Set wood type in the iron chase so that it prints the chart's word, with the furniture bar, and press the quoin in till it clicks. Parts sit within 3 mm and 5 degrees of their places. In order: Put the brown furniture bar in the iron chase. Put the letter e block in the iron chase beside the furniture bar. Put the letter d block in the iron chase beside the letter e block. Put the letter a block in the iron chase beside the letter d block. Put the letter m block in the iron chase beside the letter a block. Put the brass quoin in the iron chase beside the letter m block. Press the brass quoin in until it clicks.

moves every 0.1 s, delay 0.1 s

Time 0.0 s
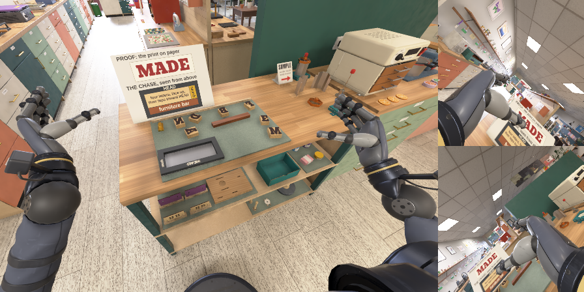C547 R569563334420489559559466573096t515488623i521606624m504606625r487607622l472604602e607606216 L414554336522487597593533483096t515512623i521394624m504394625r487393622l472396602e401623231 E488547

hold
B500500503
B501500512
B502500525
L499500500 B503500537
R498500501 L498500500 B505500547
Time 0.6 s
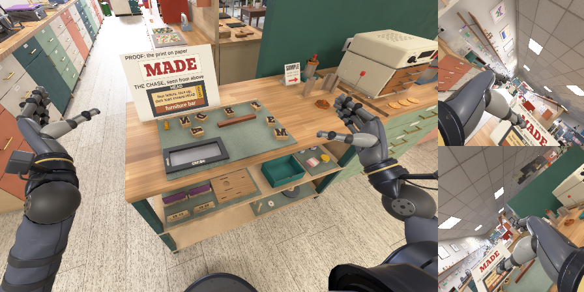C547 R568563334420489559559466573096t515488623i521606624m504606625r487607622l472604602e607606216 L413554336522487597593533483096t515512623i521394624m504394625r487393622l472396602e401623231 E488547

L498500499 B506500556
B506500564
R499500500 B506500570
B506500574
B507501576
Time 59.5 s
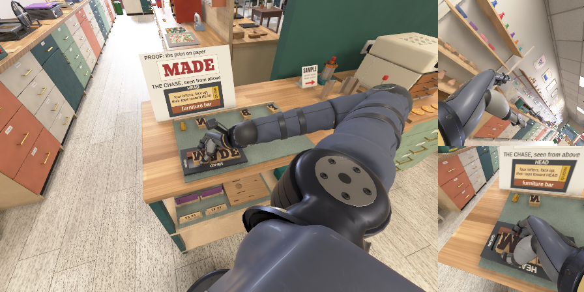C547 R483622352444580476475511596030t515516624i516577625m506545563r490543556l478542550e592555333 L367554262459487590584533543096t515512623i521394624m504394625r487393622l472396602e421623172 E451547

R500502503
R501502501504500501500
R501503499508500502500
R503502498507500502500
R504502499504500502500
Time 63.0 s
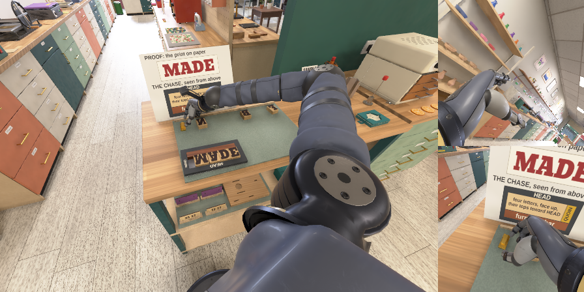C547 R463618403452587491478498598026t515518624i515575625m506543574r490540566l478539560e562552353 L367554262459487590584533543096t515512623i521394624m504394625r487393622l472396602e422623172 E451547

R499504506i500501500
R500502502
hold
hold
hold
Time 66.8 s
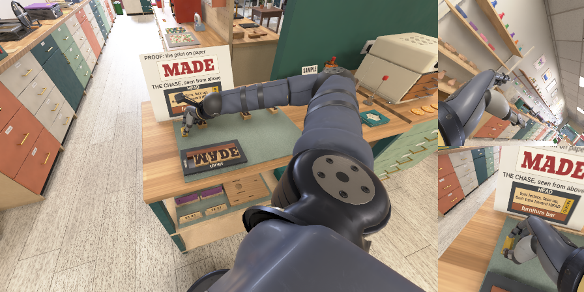C547 R467615378453588488477501597015t514526624i516567625m507545563r490542556l478542551e574553348 L367554262459487590584533543096t515512623i521394624m504394625r487393622l472396602e421623172 E451547

R514500448497497500500t503517496r500501500
R513502454497497500500
R511503461497498499500
R508506472
R505507483
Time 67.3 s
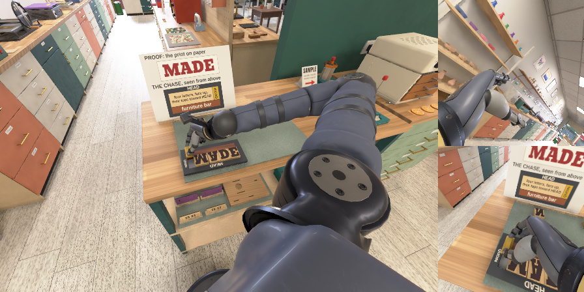C547 R473616353455587482474506596016t515525624i516567625m507545563r490543556l478542551e580554344 L367554262459487590584533543096t515512623i521394624m504394625r487393622l472396602e421623172 E451547

R502505491
R501502496
hold
hold
hold
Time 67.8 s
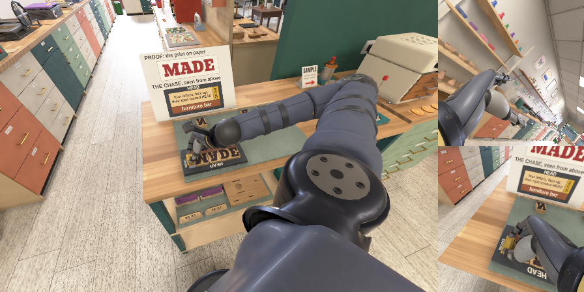C547 R474618349455587482474506596016t515525624i516567625m507545563r490543556l478542551e580554344 L367554262459487590584533543096t515512623i521394624m504394625r487393622l472396602e421623172 E451547

R500505500
R500509500
R503509501499500503500
R505505502498500505500
R505503502499500504500
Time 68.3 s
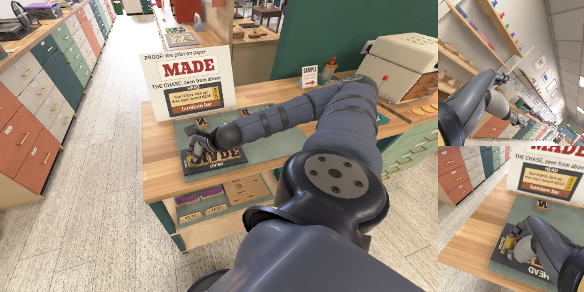C547 R475621350452585481474507596015t515525624i516567625m507545563r490543556l478542551e582554342 L367554262459487590584533543096t515512623i521394624m504394625r487393622l472396602e422623172 E451547

R502502501
R500502502
R499501503501501500500
R499502500505500499500
R499503497509500498500
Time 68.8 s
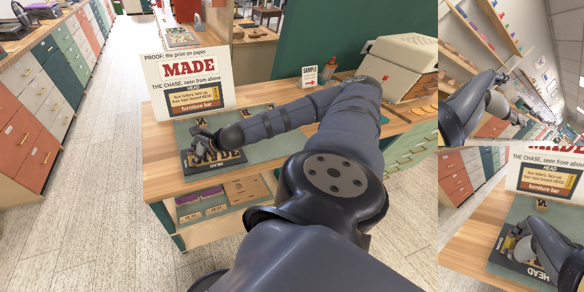C547 R475622351451585483474504596016t516525624i516567625m507545563r490543556l478542551e582555343 L367554262459487590584533543096t515512623i521394624m504394625r487393622l472396602e422623172 E451547

R499504496509500499500
R499504497506500499500
R499502498503500500500
R500500499501500500500
hold
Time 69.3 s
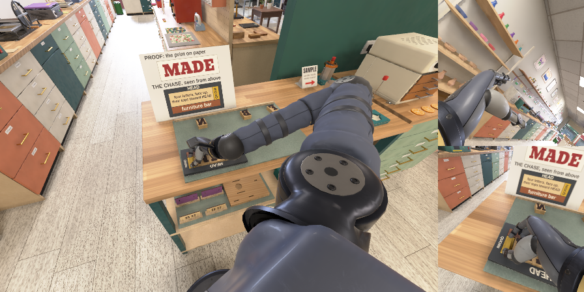C547 R475624350452587492474495596015t516525624i516567625m507545563r490543556l478542551e579556345 L367554262459487590584533543096t515512623i521394624m504394625r487393622l472396602e422623172 E451547

hold
Rt502513497i501489497
Rt500504499i500496499
Rt500499500i500501500
Rt500498500i501502500
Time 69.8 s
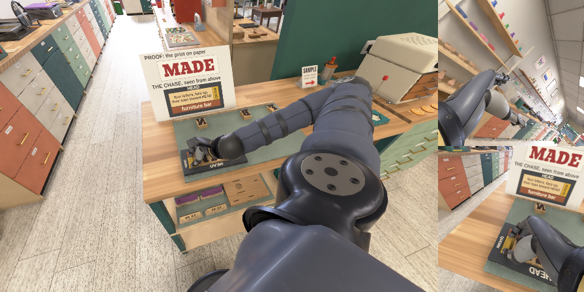C547 R475624350452587492474495596017t516524624i515568625m507545563r490543556l478542551e579556345 L367554262459487590584533543096t515512623i521394624m504394625r487393622l472396602e421623172 E451547

Rt500498500
Ri500501500
hold
R500496499
R500493500t499505500i499497500m500499512r500497510l501497508
R500492501498500497500t500512500i500489500
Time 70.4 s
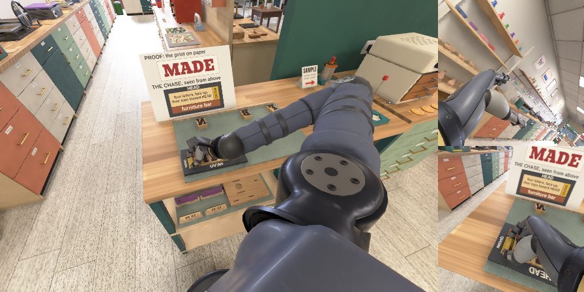C547 R475623350452587492474495596020t515523624i516570625m507545563r490543557l478541552e579555344 L367554262459487590584533543096t515512623i521394624m504394625r487393622l472396602e422623172 E451547

R499492501496500494500t500504500i500495500
R499495500497500495500t501512497i502489497m499500501r500501501l500501501
R500500500t500503500i500497500m499500500r500501500l500501501
R500502500t501508498i501492498m500500499l500501500
R500502500t502520492i503480492m500500497r500500498l500500498
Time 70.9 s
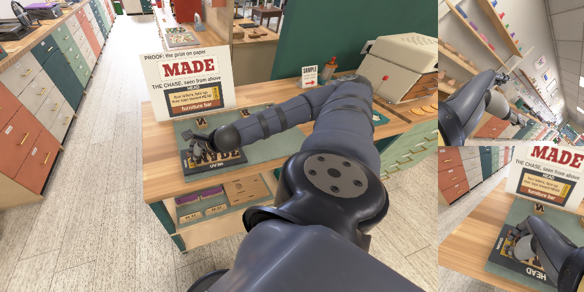C547 R475621350458590488474500596001t516535624i516559625m506543574r490541565l479539559e579555345 L367554262459487590584533543096t515512623i521394624m504394625r487393622l472396602e422623172 E451547

Rt500501500i500499500m500500501r500499500l500499500
R500502500t501510496i502491496m500500499r500500499l500500499
R500503500t499494503i499507503m500500502r500500502l501500502
R500504500t500500501i500501501r500500501l501500501
R500505500t499494502i498507502
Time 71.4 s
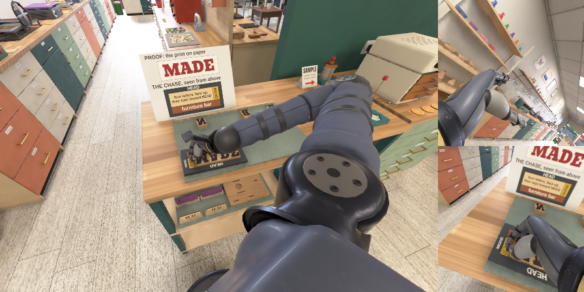C547 R475622350457590489474500596000t516539623i517555624m506543573r490540565l479539559e578555345 L367554262459487590584533543096t515512623i521394624m504394625r487393622l472396602e421623172 E451547

R501506500i499503501
R500509500t498495501i499503501
R500512500t498494501i499504501
R500514500t498493502
R500516500i499505501
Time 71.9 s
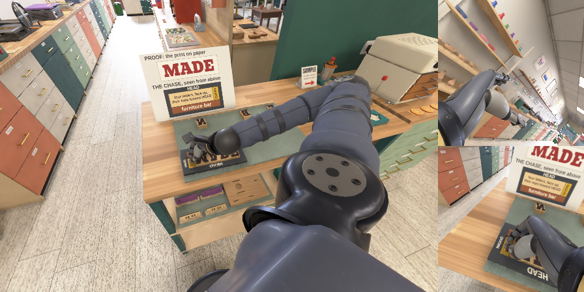C546 R474623351456589489473499596000t516539623i516556624m506544574r490540566l479539559e577555346 L367554262459486590584533543096t515512623i521394624m504394625r487393622l472396602e421623173 E451547

Rt498494502i499503501
Rt499501500i500496499m500500499r500500499l500500499
Rt500507498i502490497m500500497r500500497l500500497
Rt500510496i502487495
R500515500i502488496m500500498r500500498l501500498
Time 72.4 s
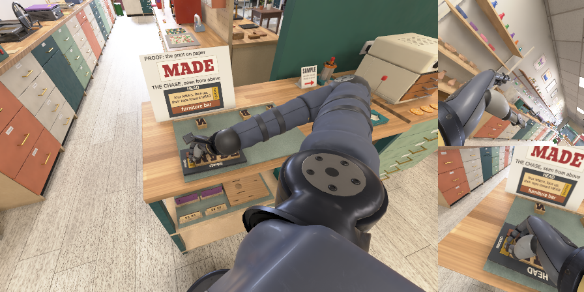C546 R475623351456589489473499596000t518541622i517552623m506544572r490540563l479539557e577556346 L367554262459486590584533543096t515512623i521394624m504394625r487393622l472396602e421623173 E451547

R499509502499501498500t498501500i500499499l501500500
R499504502t497488502i498512502m500500502r500500502l500500502
R499498502t497479502i497521502
R500494501t497478502i498522502m500500502r500500502
R500494499t498481501i499519501m500500501r500500502l500500501
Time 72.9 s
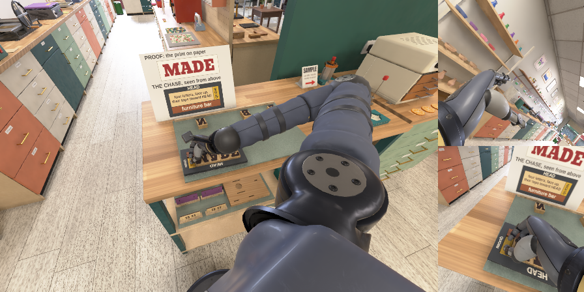C547 R475622350458590488474500597018t515524624i515570625m506544573r490540565l479539558e578555345 L367554262459487590584533543096t515512623i521394624m504394625r487393622l472396602e421623172 E451547

Rt500494501i500506500m500500501r500500501l500500501
Rt500500501i500499500
hold
Rt500502500
hold
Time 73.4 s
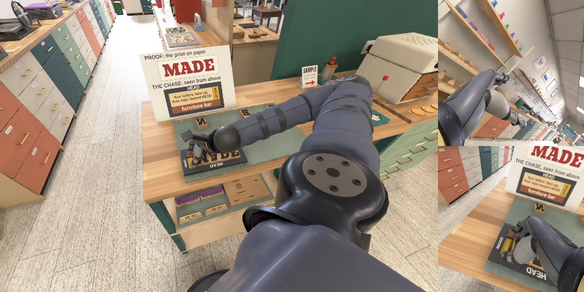C547 R475621350458590489474500597025t515519625i515574625m506544574r490540566l478539559e578555345 L367554262459487590584533543096t515512623i521394624m504394625r487393622l472396602e421623172 E451547

Rt500499500i500501501
Rt500493501i499509502
Rt500482501i500520501
Rt500474499i500525498
Rt501476497i501520496
Rt500486497
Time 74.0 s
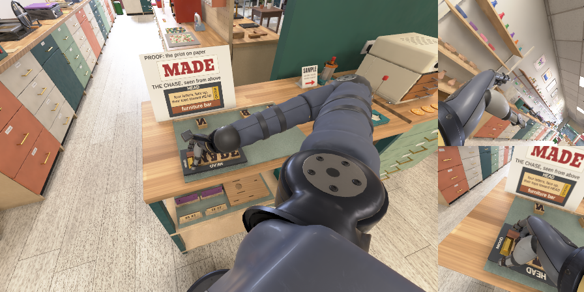C547 R475621350458590489474500597064t515494624i515601625m506544574r490540566l478539559e578555345 L367554262459487590584533543096t515512623i521394624m504394625r487393622l472396602e421623172 E451547

hold
Ri500502500
Rt500499500
hold
Rt500514502i499488502
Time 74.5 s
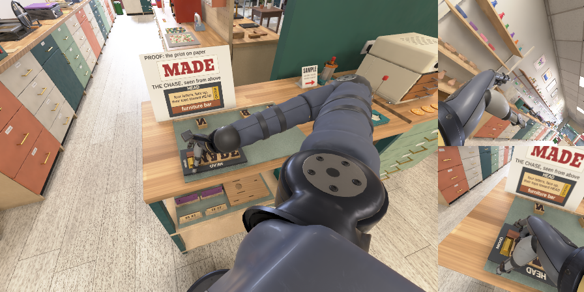C547 R475621350458590489474500597073t515487623i515606624m506544574r490540566l478539559e578555345 L367554262459487590584533543096t515512623i521394624m504394625r487393622l472396602e421623172 E451547

Rt501517501i500488502
Rt500514499i500488501
Rt500508493i500489491
Rt500510486i500489488
Rt501510485i501489484
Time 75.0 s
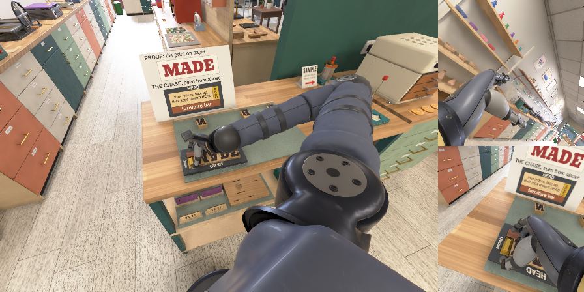C547 R475621350458590489474500597039t515509618i515583618m506544574r490540566l478539559e578555345 L367554262459487590584533543096t515512623i521394624m504394625r487393622l472396602e421623172 E451547

Rt501510489i501491490
Rt499502499i500498499
Rt499500498i500500498
Rt500501499i500500498
Rt501504498i501496497m500500499r500500499l501500499
Rt501502499i501498500m500499500r500501500l501500500
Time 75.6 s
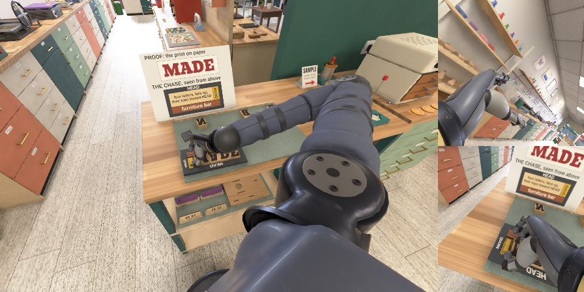C547 R475621350458590489474500597028t516517607i516576608m506544574r490540566l478539559e578555345 L367554262459487590584533543096t515512623i521394624m504394625r487393622l472396602e421623172 E451547

R499503500501500498500t500502499i500497500m500500499
R496508499502500492500t500500499i499500500m500500501r500500501l500500501
R495511499502500490500i500501500
R496512499i500501500
R499513499i500498500
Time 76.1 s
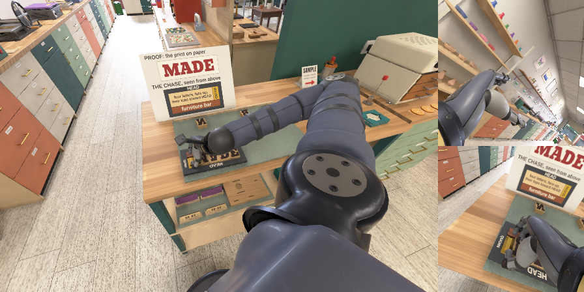C547 R474625350467594491474500597025t516519606i516575608m506543575r490540566l479539560e572556349 L367554262459487590584533543096t515512623i521394624m504394625r487393622l472396602e422623172 E451547

R501511500t500503500i500495499m500500498r500500498l500500499
R501508500t500500501i500499500m500500499r500500499l500500499
Rt500503500i500497499m500500499r500500499
Rt501500500i499502501m500500501r500500501l500500501
Rt500501500i500498501
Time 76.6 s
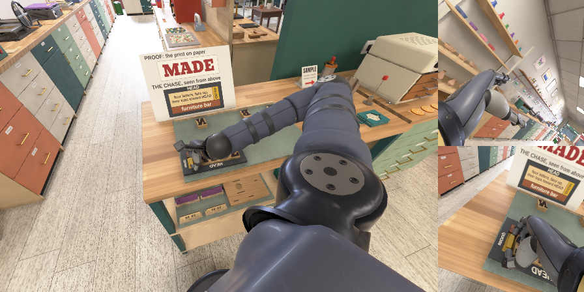C547 R474629350467594491474500597021t516521606i517571607m506543573r490540565l479539559e570557349 L367554262459487590584533543096t515512623i521394624m504394625r487393622l472396602e421623172 E451547

Rt500504500i500496501
Rt500505500
Ri501496501
Rt500499500i500499500
Rt500501499i500497499m500500499r500500499l500500499
Rt501504498i501494497m500500497r500500497l501500497
Rt501507498i501493497
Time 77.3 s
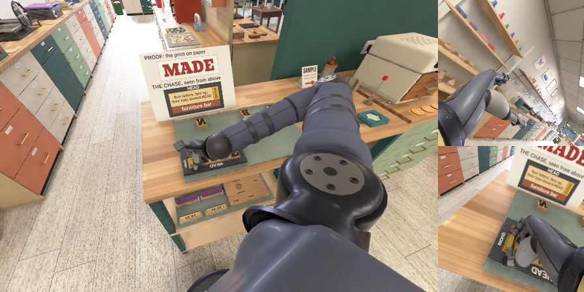C547 R474629350467594491474500597017t517524606i517568607m506543574r490540566l478539559e570557349 L367554262459487590584533543096t515512623i521394624m504394625r487393622l472396602e421623172 E451547

R500501499500500500500m500500497r500500497l501501497
Rt500507498i501492498m500500497r500500497
Rm500500497r500500497l501500498
R499500499m500500497r500500497l500500498
R499499499m500500497r500500497l500500498
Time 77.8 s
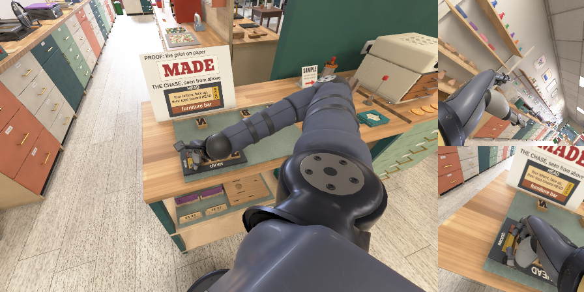C547 R474629350467594491474500597016t517525606i517568607m506544569r490540561l479540555e570557349 L367554262459487590584533543096t515512623i521394624m504394625r487393622l472396602e421623172 E451547

R500497499
R500496499m500500497r500501497l500501498
hold
hold
Rt501507497i502491496m500501498r500501499l500501499
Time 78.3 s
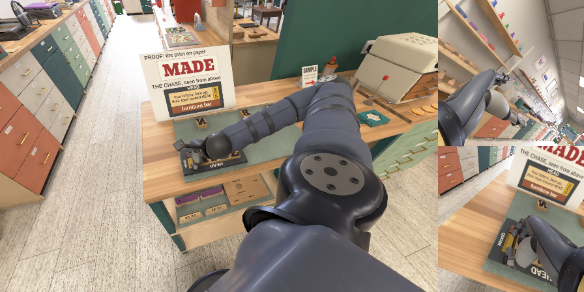C547 R474628350467594491474500597015t516525607i517568608m506544564r490541557l479541552e571557349 L367554262459487590584533543096t515512623i521394624m504394625r487393622l472396602e421623172 E451547

hold
Rt501506498i501493497
Rt500502499i500497499m500500501
R499499499t500499500i500501500m500499501r500499500l500499501
R500500499t500498500i500502500
Rt500496501i500504500
Rt499495500i499504500
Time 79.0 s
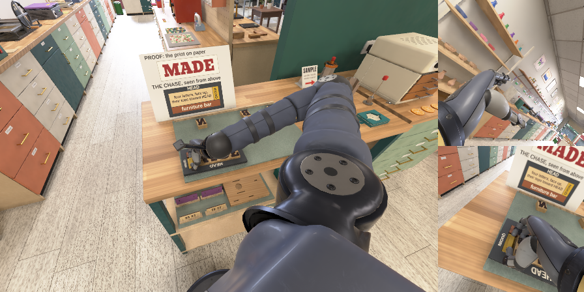C547 R474628350467594491474500597018t516524607i517570608m506544564r490541557l478541552e571557349 L367554262459487590584533543096t515512623i521394624m504394625r487393622l472396602e421623172 E451547

Rt499497500i499504500
Rt500499499m500500505r500499502l500500502
R500499500i500500499m500500506r500501505l501498503
R500493500m500499507r500500505l501499505
R500486500t500498500i500503499m500500505
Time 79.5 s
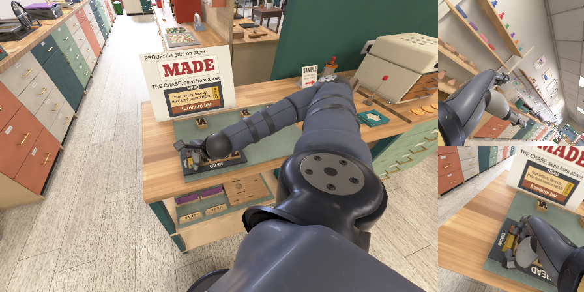C547 R474628350467594491474500597023t516520606i516573608m506543569r491541560l478539555e571557349 L367554262459487590584533543096t515512623i521394624m504394625r487393622l472396602e422623172 E451547

R501478500t499490508i499512510m500500504r499500502l500500503
R503472501t499487514i499513516r499500502
R513467506t499487515r500500502l500500502
R524464510i500504506r500500502
R528468511r500500502
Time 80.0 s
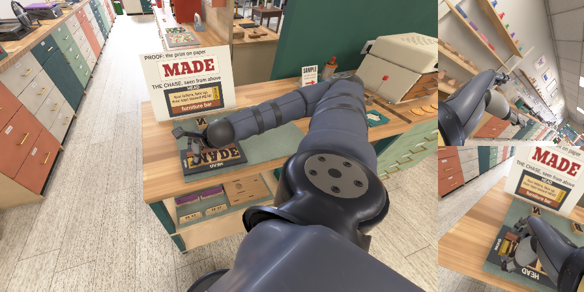C547 R478613351467594491474500597045t515506622i515588623m506543574r490541564l478539559e582553343 L367554262459487590584533543096t515512623i521394624m504394625r487393622l472396602e422623172 E451547

R527475510
R521482509e524501477
R514487507e516503483
R507493504e508502491
Re502501497
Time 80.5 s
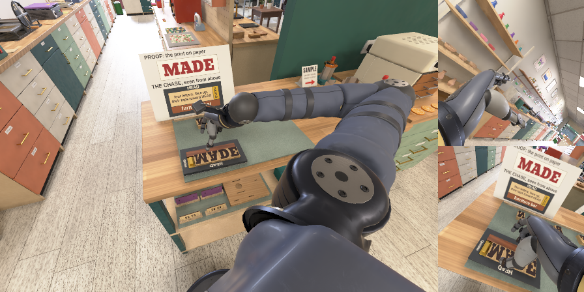C547 R489601356467594491474500597047t515504623i515589624m506543574r490541566l478539560e593553332 L367554262459487590584533543096t515512623i521394624m504394625r487393622l472396602e421623172 E451547

R500500500
hold
hold
hold
hold
